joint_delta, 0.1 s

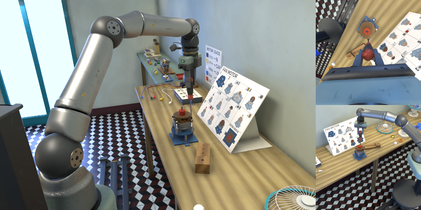R joints 6 40 -35 66 22 80 75, 597 -262 276, -1 0 -100, 92 -39 -1, 31. Torso joints 507. Base. Camera -439 -409 610, 89 25 -38, 25 -97 -7

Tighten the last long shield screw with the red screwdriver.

R473519437494547514747491
